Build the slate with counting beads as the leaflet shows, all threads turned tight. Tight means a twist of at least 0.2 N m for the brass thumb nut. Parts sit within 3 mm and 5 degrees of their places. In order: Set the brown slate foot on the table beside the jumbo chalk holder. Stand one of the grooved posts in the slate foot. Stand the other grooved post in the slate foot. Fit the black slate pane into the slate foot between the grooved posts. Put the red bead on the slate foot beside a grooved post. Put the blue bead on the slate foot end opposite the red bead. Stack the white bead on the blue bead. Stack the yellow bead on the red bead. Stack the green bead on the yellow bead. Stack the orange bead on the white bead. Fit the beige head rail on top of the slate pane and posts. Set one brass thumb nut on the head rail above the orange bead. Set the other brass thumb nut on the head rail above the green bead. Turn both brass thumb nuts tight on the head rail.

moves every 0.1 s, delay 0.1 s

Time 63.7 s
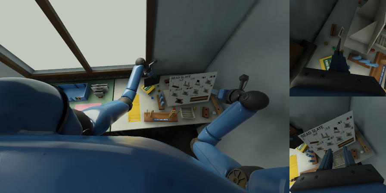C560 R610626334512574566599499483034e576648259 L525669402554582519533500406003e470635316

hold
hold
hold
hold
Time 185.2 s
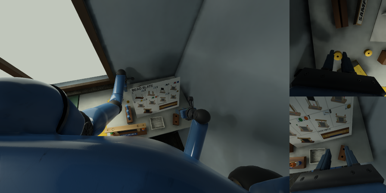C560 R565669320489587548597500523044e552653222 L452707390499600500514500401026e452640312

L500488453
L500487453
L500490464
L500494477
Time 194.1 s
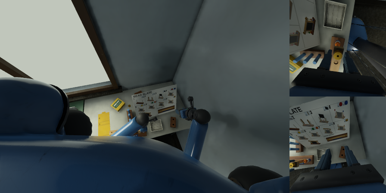C560 R565669320489587549597500523044e552653222 L497698295500600500513500401038e432651250

L516482512501499495500
L529488523503499491500
L538495532504499489500
L544498539504499487500
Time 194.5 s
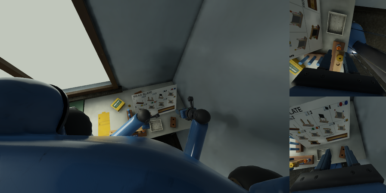C560 R565669320489587549597500523044e552653222 L505692301508600502514501401038e438652253

L546498544505498485500
L545496547505497485500
L541492549506497485500
L539489551507497485500
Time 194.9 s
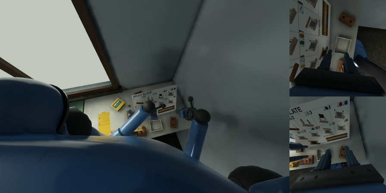C560 R565669320489587549597500523044e552653222 L524691319528596509517504402038e450654262

L535486553507496486500
L531483554508495487500
L526480556508495487500
L520477558508495488500
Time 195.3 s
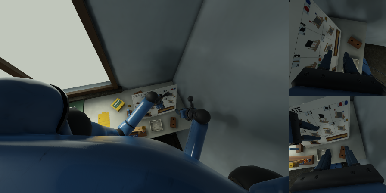C560 R565669320489587549597500523044e552653222 L540685342546587520524509403038e460653273

L514474558509494489500
L510473558509493490500
L505472557509493491500
L500472556509493491500
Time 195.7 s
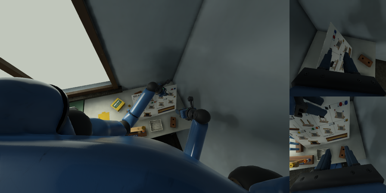C560 R565669320489587549597500523044e552653222 L547674367557575534535516408038e467650285

L490477552508492494500
L474486545506490499500
L460496538503489503500
L450503531501488505500
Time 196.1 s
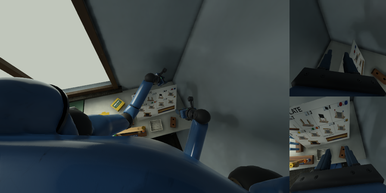C560 R564669320489587549597500523044e552653222 L542665390557566549547523415038e469647294

L443507525501487507500
L439510521500486508500
L438510518499486509500
L437509515499486509500
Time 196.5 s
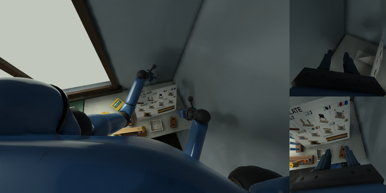C560 R565669320489587549597500523044e552653222 L518668402541570559560528425038e465647296

L436509512498485508500
L436509509498485508500
L436507506498486508500
L435506503498486508500
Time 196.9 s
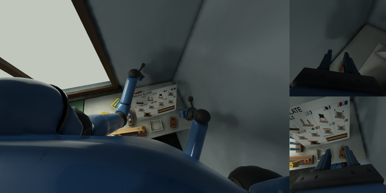C560 R565669320489587549597500523044e552653222 L490672408518575564571535439038e460648296

L436506499498485508500
L439508495497485508500
L449515491495487506500
L466527486492490502500
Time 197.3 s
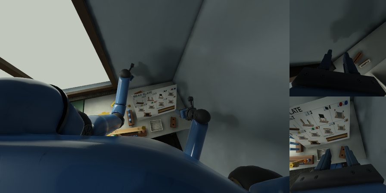C560 R565669320489587549597500523044e552653222 L462675408496578563578541454038e456648294

L483540481489493499500
L496549476486495497500
L504554471485496496500
L506555467485496495500
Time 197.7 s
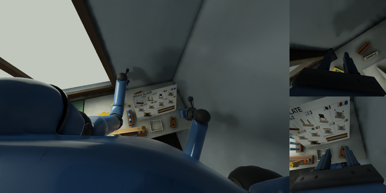C560 R565669320489587549597500523044e552653222 L453691400490587548584534457038e454649293

L507553464485496495500
L507551462485496495500
L507549459484496495500
L507547456484495495500
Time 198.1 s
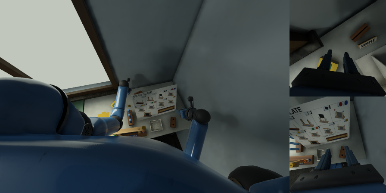C560 R565669320489587549597500523044e552653222 L455715385494596527588518456038e454650290

L505536464488496496500
L502517481494498498500
hold
L500499500
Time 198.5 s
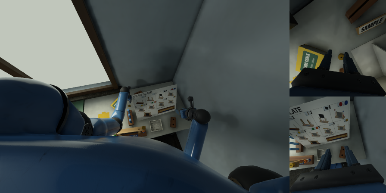C560 R565669320489587549597500523044e552653222 L457730370498600509591505459038e454650288

hold
L501505495498500500500
L503515482494498499500
L503518477493497498500
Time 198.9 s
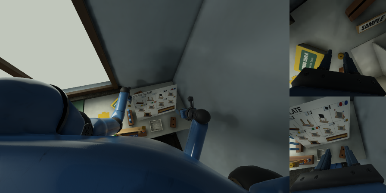C560 R565669320489587549597500523044e552653222 L458732369498600507591504460038e453650288

L502512484495498499500
L501505492
L500502497499500500500
hold
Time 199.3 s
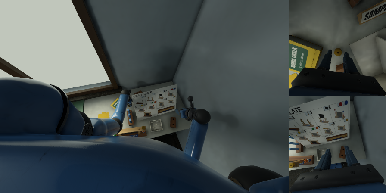C560 R565669320489587549597500523044e552653222 L458737362500600500592501462038e454651287

hold
hold
hold
L500502500
L501506500
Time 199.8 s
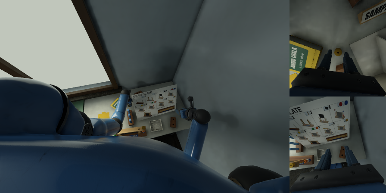C560 R565669320489587549597500523044e552653222 L458737362500600500592500462038e454651287

L501510499
L500512500
L500510500500500499500
L500507500
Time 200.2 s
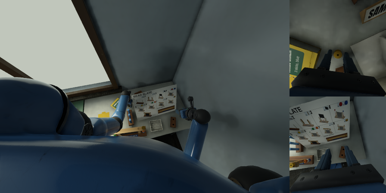C560 R565669320489587549597500523044e552653222 L458741362500600500592500462038e454650289

hold
L500501500
hold
L500500500500500500479
hold
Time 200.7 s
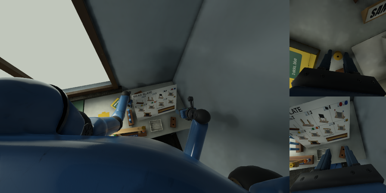C560 R565669320489587549597500523044e552653222 L458743362500600500592499462038e454650290

hold
hold
hold
hold
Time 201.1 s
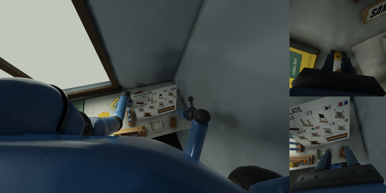C560 R565669320489587549597500523044e552653222 L458743362500600500592500462025e454650290

L500497500
L500493500
L500487500
L500481499
L500479499
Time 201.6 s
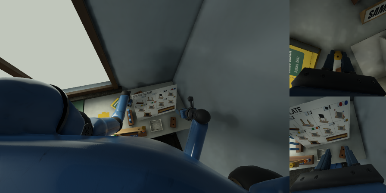C560 R565669320489587548597500523044e552653222 L458740362501600500592499462025e454650289

L500484500
L500491500
L500496500
hold
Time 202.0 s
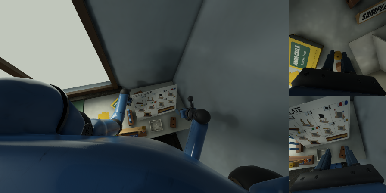C560 R565669320489587549597500523044e552653222 L458733362501600500592500462025e453651286

hold
hold
L499494499
L496487496
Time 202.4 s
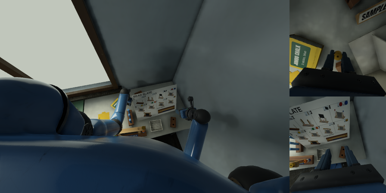C560 R565669320489587549597500523044e552653222 L458733362500600500592499462025e453651286

L493477491
L490468485
L490460480
L492456474
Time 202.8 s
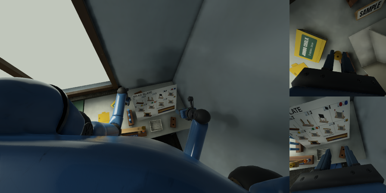C560 R565669320489587548597500523044e552653222 L455721357501600500592500462025e452652279

L497457468
L502460465
L506466466
L508472469
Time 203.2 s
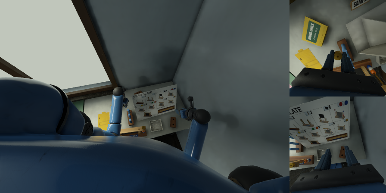C560 R565669320489587549597500523044e552653222 L454703344500600501592500462025e452654266

L507481477
L504489486
L501495493
hold
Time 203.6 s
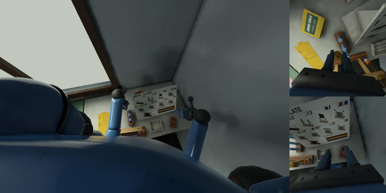C560 R565669320489587549597500523044e552653222 L457695335500600500592500462025e451654257

hold
hold
B500501501
B499506510
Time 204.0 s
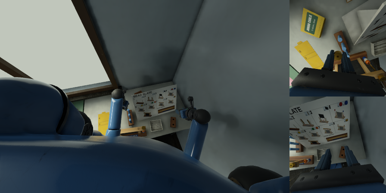C560 R565669320489587549597500523044e552653222 L457695335501600500592499462025e452654257

B496516527
B494527544
L495501501 B492535555
B491537559
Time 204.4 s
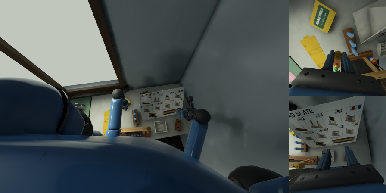C560 R563670320488587549597501523044e551653221 L455695335500600500592500462025e451654258

B491535556
B494527545
B496516528
hold
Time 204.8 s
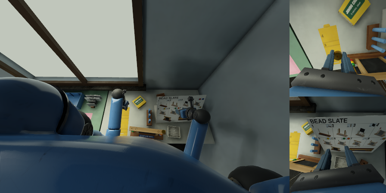C560 R566669320490587548597499523044e557653220 L458696335502600500592498462025e456654257

hold
hold
hold
hold
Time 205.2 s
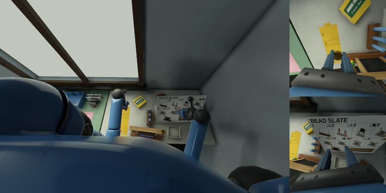C560 R564670320488587549597500523044e550653222 L456695335500600500592500462025e449654258

hold
hold
hold
hold
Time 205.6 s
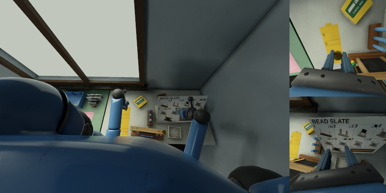C560 R565669320489587548597499523044e554653222 L457696335501600500592499462025e453654257

hold
L503499496500502500500
L504497489500505500500
L507494476500510500500
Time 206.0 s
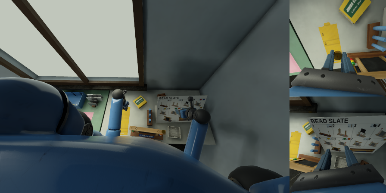C560 R564669320489587549597500523044e552653222 L457695334500600500592500460025e451654256

L512491464500515500500
L518492455500519500500
L522495451500521500500
L523501450500521500500
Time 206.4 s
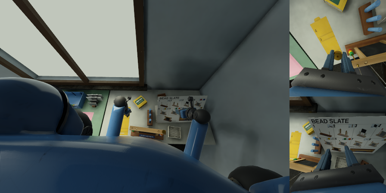C560 R565669320489587549597500523044e552653222 L464692317500600500579500439025e448652243

L522506451499520500500
L515507458499517499500
L508506468499513499500
L504504481500508499500
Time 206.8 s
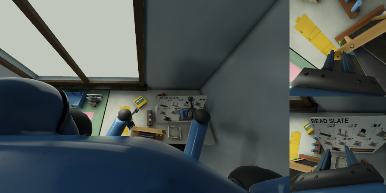C560 R565669320489587549597500523044e552653222 L472694298500600500559500419025e433645230

L502501491500504500500
L501500496
hold
hold
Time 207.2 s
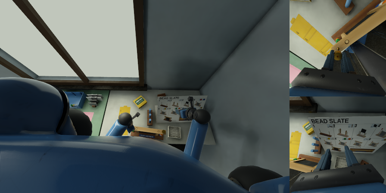C560 R565669320489587549597500523044e552653222 L472695294500600500555500416025e427643228

L500500500500501500500
hold
L500500500500500500500
hold
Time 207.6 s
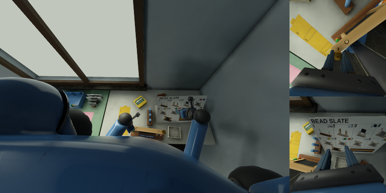C560 R565669320489587549597500523044e552653222 L472695294500600500554500416025e427643228

hold
hold
L501500501
L502500501
L502501502
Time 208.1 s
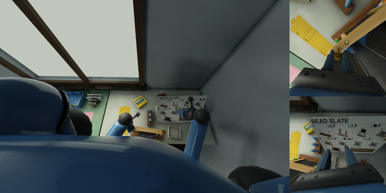C560 R565669320489587549597500523044e552653222 L473695294500600500554500416025e428643228

L503503503
L504503503
L503503502
L502504501
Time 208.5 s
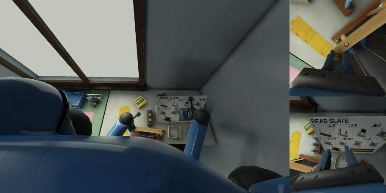C560 R565669320489587549597500523044e552653222 L474696295500600500554500416025e428644230

L501505501500500499500
L501505500
L500505500
L500505500
